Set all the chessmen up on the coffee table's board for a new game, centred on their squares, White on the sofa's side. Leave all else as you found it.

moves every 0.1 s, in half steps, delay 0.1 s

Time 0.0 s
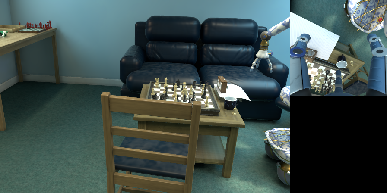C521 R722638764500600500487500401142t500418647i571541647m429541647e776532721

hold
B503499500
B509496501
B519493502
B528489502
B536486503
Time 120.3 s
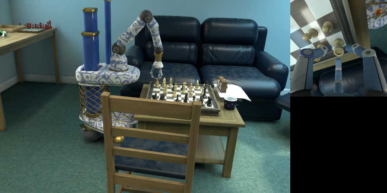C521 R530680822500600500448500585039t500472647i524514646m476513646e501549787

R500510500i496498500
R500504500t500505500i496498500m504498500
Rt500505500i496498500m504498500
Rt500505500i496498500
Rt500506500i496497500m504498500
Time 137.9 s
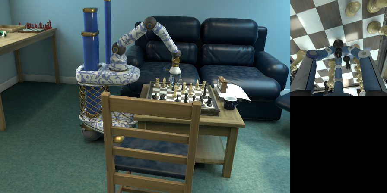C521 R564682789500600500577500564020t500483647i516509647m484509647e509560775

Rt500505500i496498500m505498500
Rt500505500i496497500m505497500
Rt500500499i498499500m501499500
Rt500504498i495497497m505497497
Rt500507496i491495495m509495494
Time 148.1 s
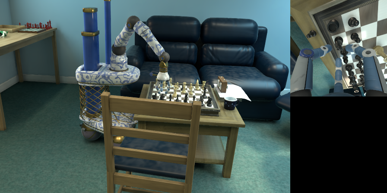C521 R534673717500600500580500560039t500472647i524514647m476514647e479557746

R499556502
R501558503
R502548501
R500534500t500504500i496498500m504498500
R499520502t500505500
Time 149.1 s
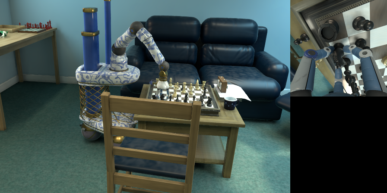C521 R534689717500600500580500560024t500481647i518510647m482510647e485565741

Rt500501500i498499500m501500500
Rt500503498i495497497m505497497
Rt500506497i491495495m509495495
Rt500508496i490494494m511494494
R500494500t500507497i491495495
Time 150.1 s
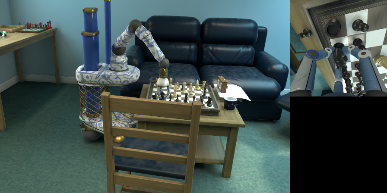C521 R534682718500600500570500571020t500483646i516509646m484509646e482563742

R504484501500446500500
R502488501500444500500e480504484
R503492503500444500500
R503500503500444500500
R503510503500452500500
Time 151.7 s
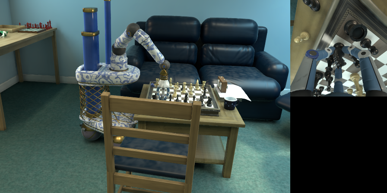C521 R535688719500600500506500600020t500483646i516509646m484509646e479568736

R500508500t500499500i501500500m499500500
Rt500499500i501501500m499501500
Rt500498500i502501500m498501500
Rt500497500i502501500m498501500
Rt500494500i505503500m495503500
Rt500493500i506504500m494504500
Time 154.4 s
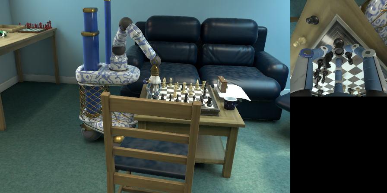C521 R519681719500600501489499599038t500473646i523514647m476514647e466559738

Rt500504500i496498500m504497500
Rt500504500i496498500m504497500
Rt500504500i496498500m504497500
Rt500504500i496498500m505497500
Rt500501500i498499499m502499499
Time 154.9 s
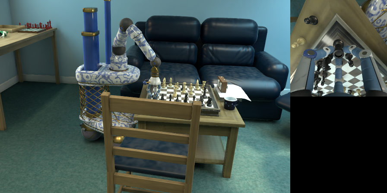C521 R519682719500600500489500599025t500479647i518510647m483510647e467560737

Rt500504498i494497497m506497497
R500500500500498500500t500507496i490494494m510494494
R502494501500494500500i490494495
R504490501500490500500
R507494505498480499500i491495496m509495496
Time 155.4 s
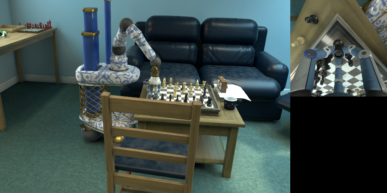C521 R520682719500600500486500599022t500480646i517509646m484509646e467560737

R509502505498472499500t500505498i493497497m507497497e496510492
R507506505500478500500t500502499i498499499m502499499
R502506501t500499500i501500500m499500500
Rt500499500i501500500m499500500
R500502500t500498500i501501500m499501500
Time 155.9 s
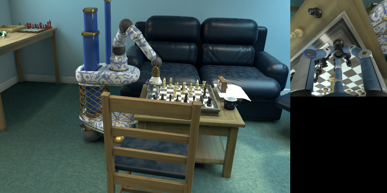C521 R521682720500600500471500596025t500479646i518510646m482510647e466561736

Rt500498500i502501500m498501500
Rt500495500i505503500m495503500
Rm495503500
hold
R500496500t500502501i497499500m503499500
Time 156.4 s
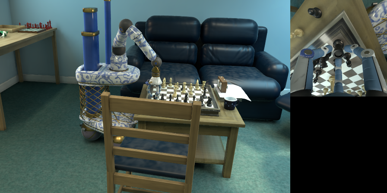C521 R521682720500600500471500596036t500474646i523512646m478512647e466561736

R500482500t500504501
R498464493500504500500i496498500m504498500
R496454469500516500500t500502499m502499499
R495458443500528500500t500505498i494496498m507496498
R494494423500538500500t500502500i499499500m502499500
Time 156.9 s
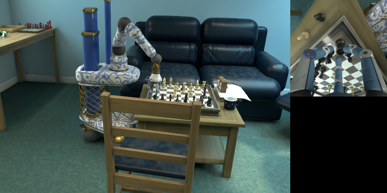C521 R521675716500600500479500598028t500478646i519511646m482511646e464559738

R492532412500544500500t500504499i496498498m504497498
R492556412500544500500t500499501i502501501m497502501
R493560419500540500500
R496556441497530501500
R496546464497518501500
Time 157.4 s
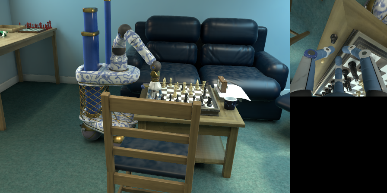C521 R518685694500600501515499599024t500479646i517510646m483510646e465569730

R497526484498508499500
R500510494
hold
hold
R501514503
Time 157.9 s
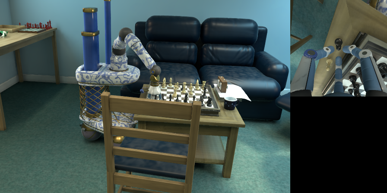C521 R518690691500600500521500598026t500479647i518510646m482511646e467575727

R501528503
R500532500
R500524500t500503500i498499500m502499500
R500518500t500505500i496498500m504498500
R500510500t500505500i496498500
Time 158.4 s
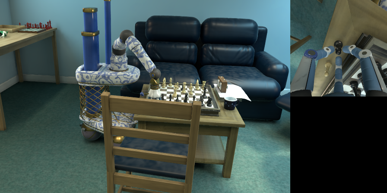C521 R518696691500600500521500598024t500481647i517510646m482510646e468578726

R500504500t500505500i496498500m504497500
Rt500505500i496498500m504497500
Rt500505500i496498500m504497500
Rt500505500i496498500m504498500
Rt500502499i498499499m502499499
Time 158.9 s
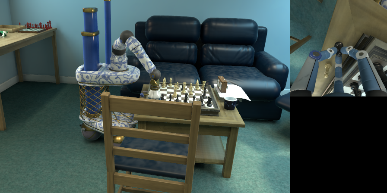C521 R518697691500600500521500598011t500488647i512507647m487507647e469579725

Rt500505497i493496496m507496496
Rt500507495i490494493m510494493
Ri490494494m510494494
R500496500m509495495
R500482500t500507497i491495496
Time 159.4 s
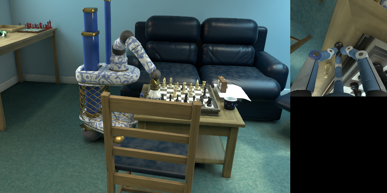C521 R518697691500600500521500598009t500488646i511506646m488506646e469579725

R501462503500502500500
R504434506500504500500
R509414512500508500500
R517406519500514500500
R525408530502522501500e497446537
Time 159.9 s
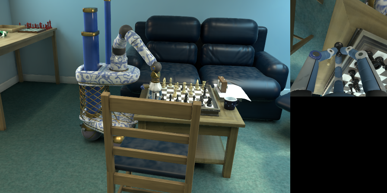C521 R520681693500600500525500597009t500488646i511507646m488506646e467570730

R535416545501530503500e507450541
R543428556501538503500
R553446566502546501500
R559462572500550500500
R563480578500552500500
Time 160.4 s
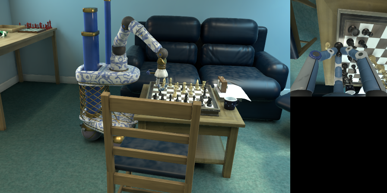C521 R531663707500600500556500583009t500488646i511507646m488506646e470557741

R564492581502554501500
R561512578502554501500
R559530572500552500500
R548556560500542500500i491494495m509496496
R534574542500530500500
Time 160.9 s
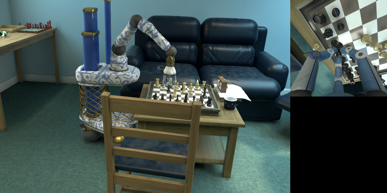C521 R547665727500600500588500548009t500488646i511507646m488506646e484555751

R519572524501516498500
R509554512501506498500
R501528503
hold
hold
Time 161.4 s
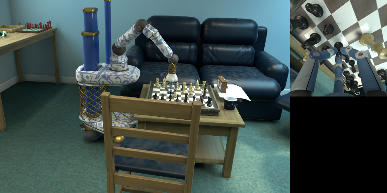C521 R551679732500600500592500539009t500488646i511506646m488506646e493562750

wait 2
R497510501
R497522501
R497524501
R500520500t500505498i493495496m507497497
R500514500t500502499i498498499m502499499
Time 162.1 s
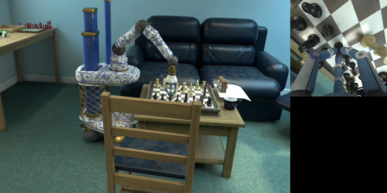C521 R551682732500600500592500539009t500488646i511506646m488506646e494564750

R500510500t500499500i501500500m499500500
Rt500499500i501501500m499501500
Rt500498500i502501500m498501500
Rt500497500i502501500m498501500
Rt500493500i505503500m495503500
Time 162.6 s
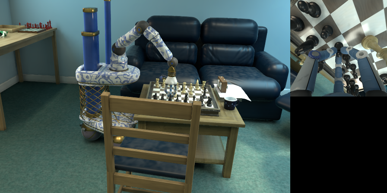C521 R551685732500600500592500539013t500487647i513507647m487507646e495565749

Rt500493500i506504500m494504500
Ri504503500m496502500
R500496500t500498500
R500482500t500494500i505503500m496503500
R501464503m496503500
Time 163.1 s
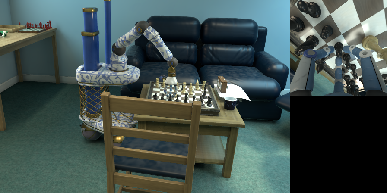C521 R551685732500600500592500539027t500479647i519511647m481510646e495565749

R505442510t500496500
R512424519
R522422538e485464529
R531432556e495472532
R537448569
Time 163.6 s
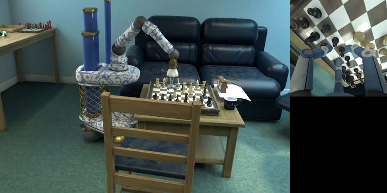C521 R553669736500600500592500539037t500474647i523513647m477513647e491557755

R540464572
R532488558
R522506540
R510510519
R504504506
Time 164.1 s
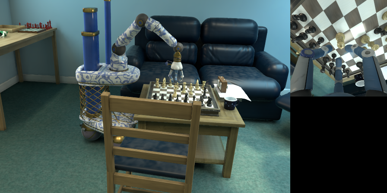C521 R562662752500600500592500539037t500474647i523513647m477513647e495554762

hold
hold
R500516500
R500532500
R500542500
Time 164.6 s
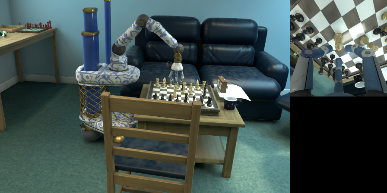C521 R562665753500600500592500539037t500474647i523513647m477513647e496555762

R499544502
R502538501
R500530500t500503500i498499500m502499500
R500518500t500505500i496497500m504497500
R499512502t500505500
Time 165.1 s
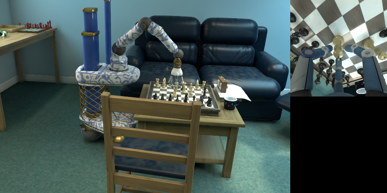C521 R563675753500600500592500539035t500475647i522513647m478513647e500560760

Rt500505500i496497500m504497500
Rt500505500i495498500m504498500
Rt500505500i495498500m504498500
Rt500505500i495498500m505498500
Rt500505500i495497500m504498500
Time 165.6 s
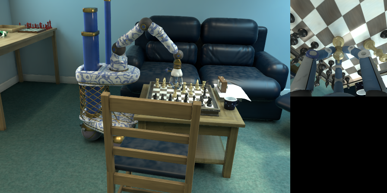C521 R563676753500600500592500539020t500483647i516509647m484509647e501561760

Rt500505500i495497500m505497500
Rt500502499i497498498m503498498
Rt500505497i493496496m507496496
R500498500t500507496i490494494m510494494
R500482506t500507496
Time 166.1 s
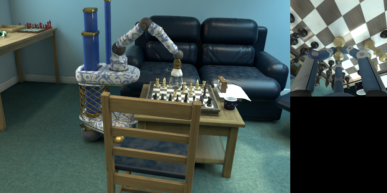C521 R563676753500600500592500539014t500486647i513508647m486508647e501560760

R502464518
R507452545m509495495
R512448572
R516452591
R516458597
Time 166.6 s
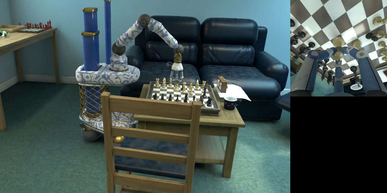C521 R565665765500600500592499539013t500486646i513508646m487507646e499555766

R517462600
R517462600e507488541
R517466600e510492538
R516470602e513496541
R517482606e518504543
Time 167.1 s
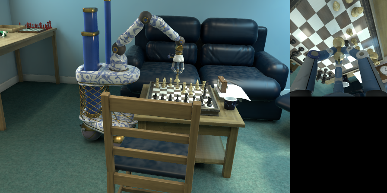C521 R569655791500600500592500539013t500486646i513507646m487507646e500551778

R516498602500500500500
R514528590
R512554572
R508562543
R503552520
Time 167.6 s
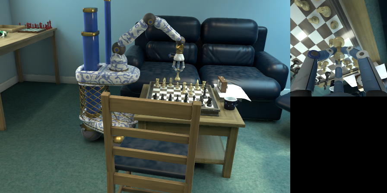C521 R573662814500600500592500539013t500486646i513507646m487507646e508555789

R501530504
R500510500
hold
hold
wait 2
R500518500
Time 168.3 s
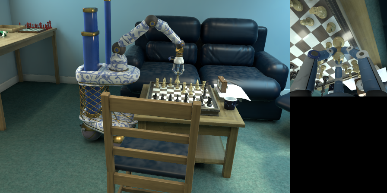C521 R573667816500600500592500539013t500486646i513507646m487507646e511558790

R499534502
R499538502
R499532502t500504498i493497496m507497497
R500522500t500502499i497499499m502499499
R500512500t500499500i501500500m499500500
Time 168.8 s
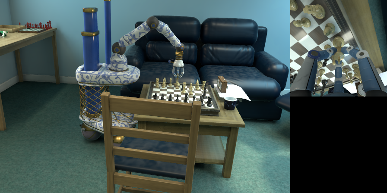C521 R573674816500600500592500539013t500486646i513507646m487507646e514562791

Rt500499500i501501500m499501500
Rt500498500i502501500m499501500
Rt500498500i502501500m498501500
Rt500494500i505503500m495503500
Rt500491500i508504500m493504500
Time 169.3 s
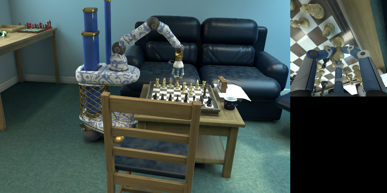C521 R573676816500600500592500539018t500484646i515509647m485509646e515562791

Rt500492500m494504500
hold
R500494500
R501476498
R503456491t500503500i497499500m503498500
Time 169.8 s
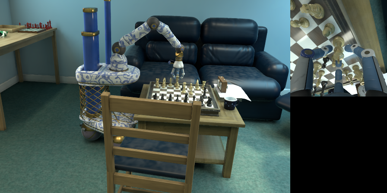C521 R573676816500600500592500539036t500474646i523513647m478513646e515562791

R514436473500502500500i495498499m504498499
R524436451500506500500t500500501i499500500m501500500
R534458429499508502500t500501500i499499500m501499500
R541484415499508502500t500504498i495497498m505497498
R546504408500508500500t500501500i499500500m500499500
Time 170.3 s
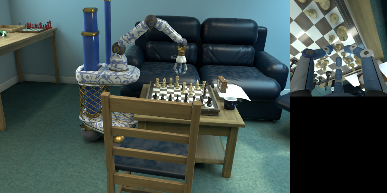C521 R578662806500600500593500536031t500476647i520512646m480512646e511558787

R545512406500510500500t500503499i496498498m504498498
R545516406500510500500t500506498i493496497m506496497e522544457
R544518408501510498500t500499501i502501501m498501501
R545518410499510497500
R539520421498508499500
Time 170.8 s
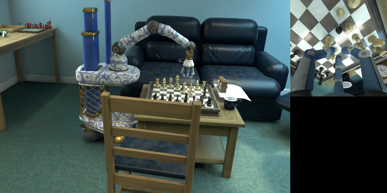C521 R590665782499600501596500528018t500482645i514508644m485508644e516569776

R527524442498506499500
R517524466
R507514486
hold
hold
